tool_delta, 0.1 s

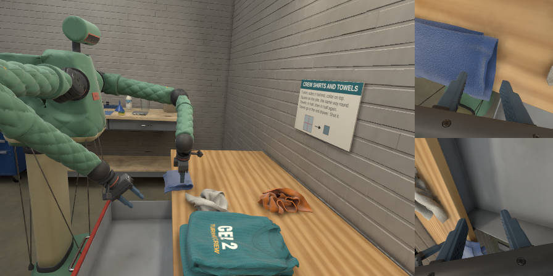R -272 540 967, 63 73 27, -74 67 -11, 50. L -96 510 1181, -4 95 31, 14 31 -94, 50. Base. Camera 1387, 2 24 97, 100 -7 0

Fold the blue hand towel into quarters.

R500500500 L499501515491500500500 B500500500
